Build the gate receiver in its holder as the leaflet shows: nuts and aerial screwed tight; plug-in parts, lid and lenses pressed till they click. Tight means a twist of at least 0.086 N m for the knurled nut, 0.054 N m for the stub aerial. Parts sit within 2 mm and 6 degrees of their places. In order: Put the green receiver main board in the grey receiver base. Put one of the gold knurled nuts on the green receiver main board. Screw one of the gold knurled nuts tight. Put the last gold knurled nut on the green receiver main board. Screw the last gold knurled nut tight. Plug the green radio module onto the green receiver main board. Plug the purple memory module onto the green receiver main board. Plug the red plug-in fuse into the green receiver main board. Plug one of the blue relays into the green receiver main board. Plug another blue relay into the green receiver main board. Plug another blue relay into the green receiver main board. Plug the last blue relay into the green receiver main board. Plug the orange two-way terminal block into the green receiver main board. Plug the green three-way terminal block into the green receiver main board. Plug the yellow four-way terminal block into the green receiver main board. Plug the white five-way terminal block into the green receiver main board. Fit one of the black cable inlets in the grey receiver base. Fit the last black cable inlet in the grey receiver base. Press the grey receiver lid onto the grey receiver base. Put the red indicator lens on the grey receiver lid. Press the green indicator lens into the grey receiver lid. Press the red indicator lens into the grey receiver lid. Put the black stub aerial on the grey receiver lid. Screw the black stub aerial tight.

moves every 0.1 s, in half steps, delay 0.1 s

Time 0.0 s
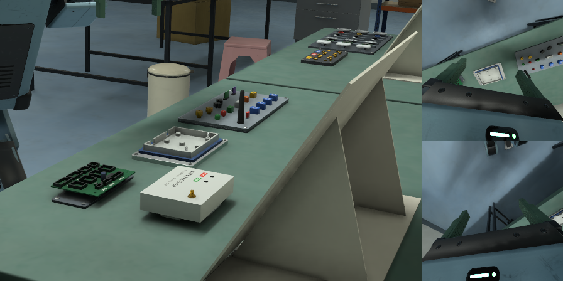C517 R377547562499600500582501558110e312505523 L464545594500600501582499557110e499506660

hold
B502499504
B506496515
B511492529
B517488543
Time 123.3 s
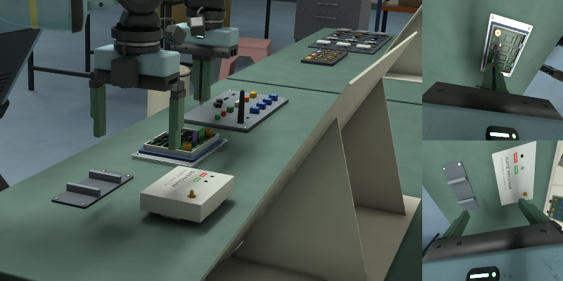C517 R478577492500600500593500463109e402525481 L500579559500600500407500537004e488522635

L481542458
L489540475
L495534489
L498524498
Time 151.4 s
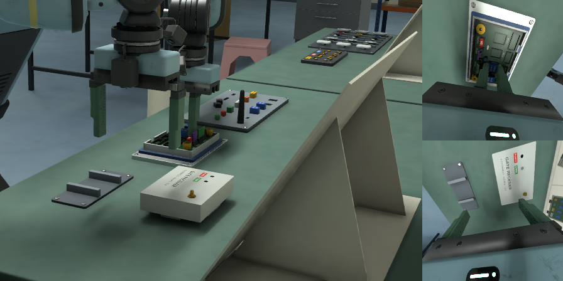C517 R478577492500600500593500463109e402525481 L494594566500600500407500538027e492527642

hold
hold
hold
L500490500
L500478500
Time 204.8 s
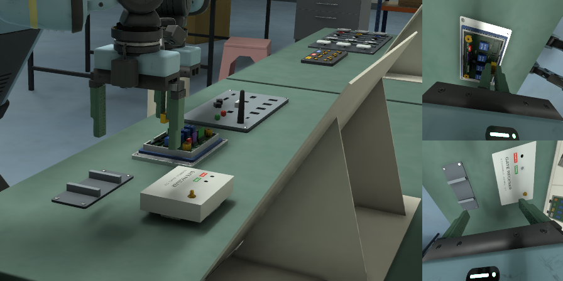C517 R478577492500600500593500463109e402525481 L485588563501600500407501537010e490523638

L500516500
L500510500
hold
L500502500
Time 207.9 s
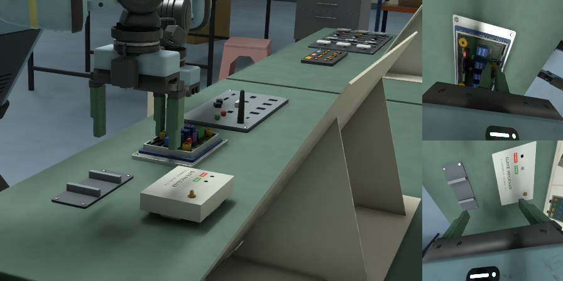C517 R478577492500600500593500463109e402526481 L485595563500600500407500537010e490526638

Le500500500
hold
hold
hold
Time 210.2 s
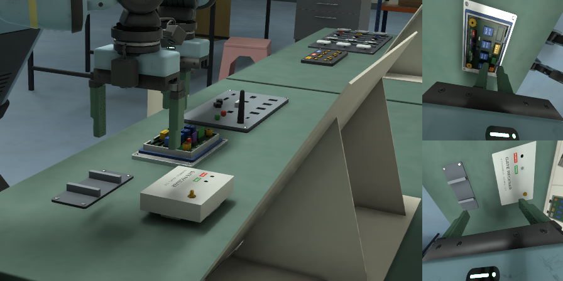C517 R478577492500600500593500463109e402525481 L491582575500600499407500537020e493519654

L552488610
L555496616502500500500
L555502616
L555506616e487510602
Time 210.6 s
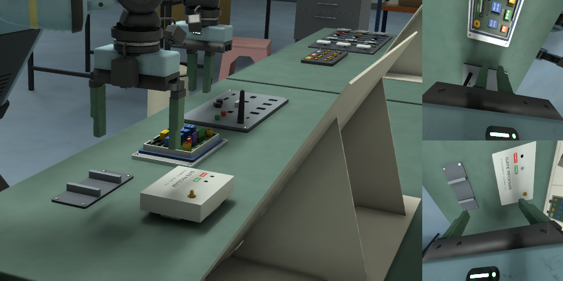C517 R478577492500600500593500463109e402525481 L502580599500600499407500537020e494520678

L555510614e480512599
L552514610e477518590
L550520607e474516580
L542522594e476514564
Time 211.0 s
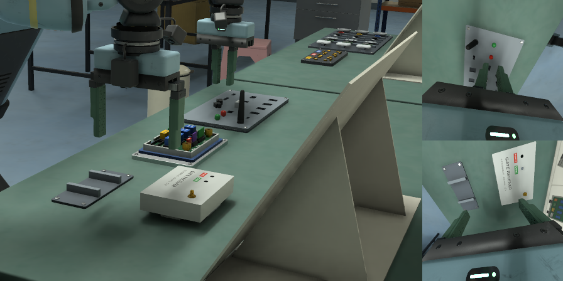C517 R478577492500600500593500463109e402525481 L514583624500600499407500537020e488523699

L535524574e480516549
L524532549502500498500e489520528
L514536529
L506530513
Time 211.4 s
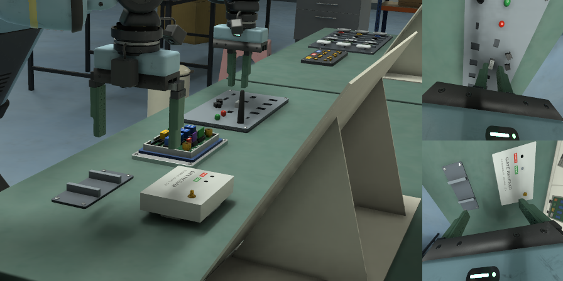C517 R478577492500600500593500463109e402525481 L520589638500600500407500537020e485527706

L500524504
L500516500
L500510498
L500506500
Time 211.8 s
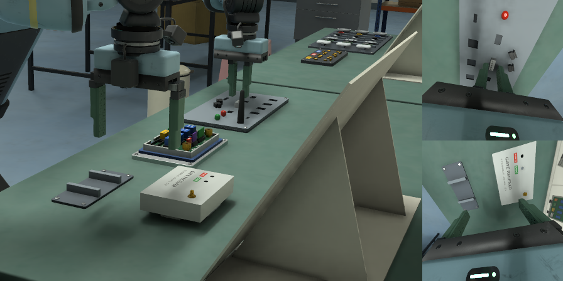C517 R478577492500600500593500463109e402525481 L520594639501600500407501537020e485529707

L500504500
hold
hold
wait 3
L500504500
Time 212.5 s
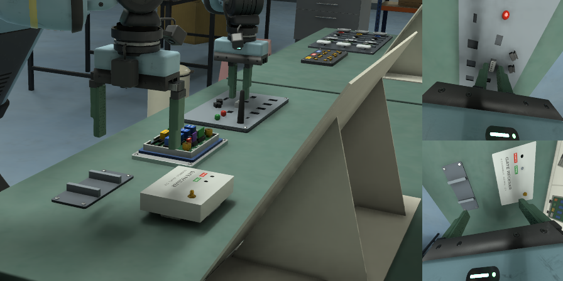C517 R478577492500600500593500463109e402525481 L520594639501600500407501537020e485529707

L502508500500500502500
L502508502
L500506500
L500508500
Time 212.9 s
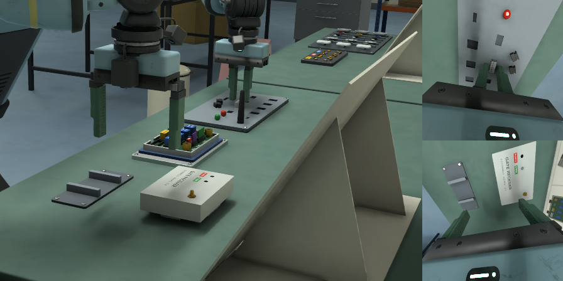C517 R478577492500600500593500463109e402525481 L521596639500600500407500537020e486529706

L500512500
L500510500
L500506500
L500504500
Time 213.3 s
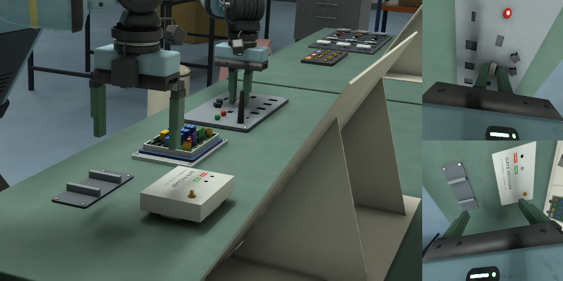C517 R478577492500600500593500463109e402525481 L521598639500600500407500537020e486530706

hold
hold
L500500500500500500480
hold
hold
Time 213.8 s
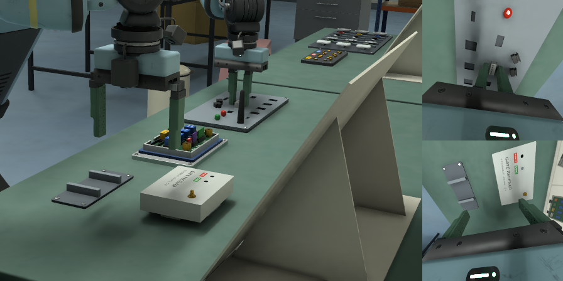C517 R478577492500600500593500463109e402525481 L521598639500600500407500537013e486530706

hold
hold
hold
L500490500
L500478500
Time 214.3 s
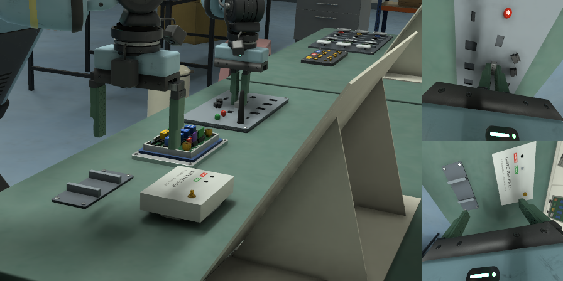C517 R478577492500600500593500463109e402525481 L521597639500600500407500537010e486530706

L500470496
L497464490
L489464475
L480466456e511476472
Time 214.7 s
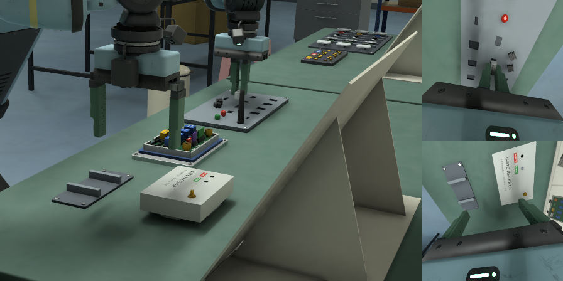C517 R478577492500600500593500463109e402525481 L520590637500600500407500537010e486528705

L470466437
L462468420
L456474405
L453478395e524480416
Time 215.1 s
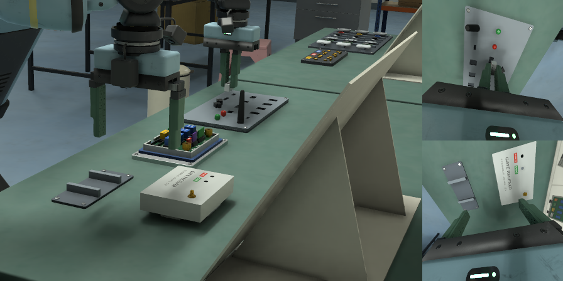C517 R478577492500600500593500463109e402525481 L512583620500600500407500537010e491523693

L450482391e519478411
L448486390498500500500e514478404
L448490390
L448494388
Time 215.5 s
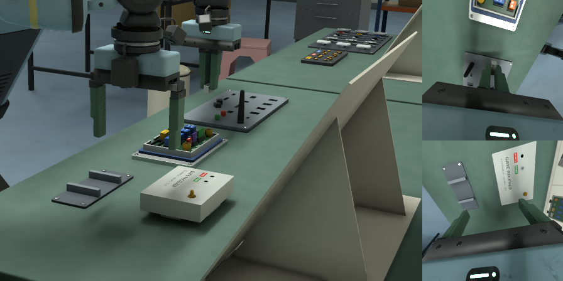C517 R478577492500600500593500463109e402525481 L501580596500600500407500537010e494518671

L448500388
L448502390
L451504395e483502397
L454508403498500500500e476498404
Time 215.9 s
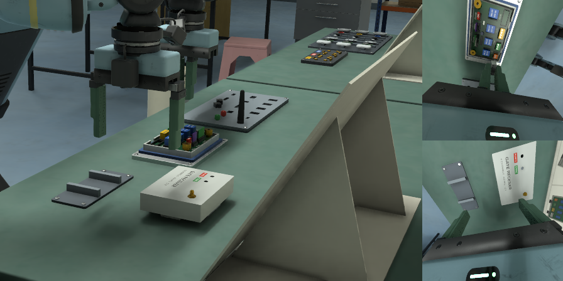C517 R478577492500600500593500463109e402525481 L490580572500600501407500537010e492519648

L461512416e475504416
L468518434
L478524454
L489532475
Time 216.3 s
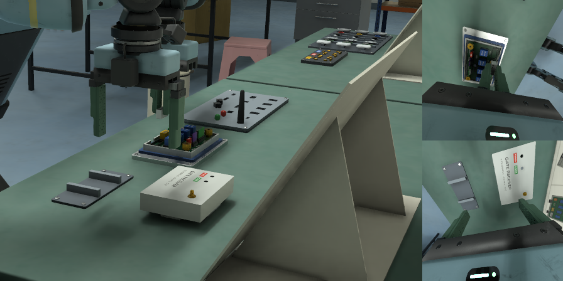C517 R478577492500600500593500463109e402525481 L483584557500600500407500537010e487521632

L497528488
L498524498
L500516500
L500510500
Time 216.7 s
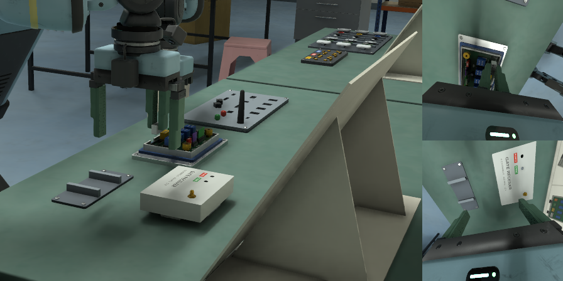C517 R478577492500600500593500463109e402525481 L482589555500600500407500537010e487524631

L500506500
hold
hold
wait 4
L500504500
